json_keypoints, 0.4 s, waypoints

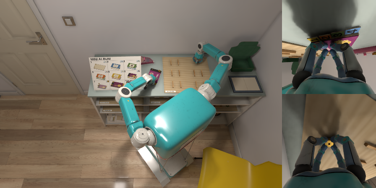R 411 -654 20, -1 -1 -100, -51 86 0, 15, tips 0 -13 122, 14 0 122, 0 15 122, -14 0 122. L 488 -182 28, 24 -59 -77, 51 76 -41, 11, tips 0 12 123, 13 0 123, 0 -13 123, -12 0 123. Base. Camera -200 444 1327, 42 -29 -86, -59 -81 -1
{"right": {"points": [412.4, -652.7, 139.8, 420.1, -668.7, 19.9, 402.6, -638.8, 19.7], "thumb": [0.0, -13.4, 121.9], "index": [14.3, 0.0, 121.6], "middle": [0.0, 14.6, 121.9], "ring": [-13.8, 0.0, 121.6]}, "left": {"points": [459.7, -111.9, 121.4, 496.4, -170.3, 21.9, 480.5, -194.0, 34.9], "thumb": [0.0, 12.3, 122.9], "index": [12.8, 0.0, 122.8], "middle": [0.0, -12.5, 123.2], "ring": [-12.2, 0.0, 123.3]}, "base": [0.0, 0.0, 0.000]}

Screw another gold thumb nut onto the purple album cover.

{"right": {"points": [412.7, -653.4, 165.7, 416.8, -663.1, 45.8, 406.7, -645.9, 45.7], "thumb": [0.0, 0.0, 113.8], "index": [-4.7, 0.0, 109.9], "middle": [0.0, -5.5, 109.8], "ring": [4.7, 0.0, 110.2]}, "left": {"points": [459.8, -112.2, 117.9, 496.9, -168.9, 17.4, 479.5, -195.0, 31.6], "thumb": [0.0, 15.1, 124.1], "index": [20.9, 0.0, 126.8], "middle": [0.0, -13.2, 123.8], "ring": [-12.6, 0.0, 123.5]}, "base": [-0.1, 0.0, 0.000]}
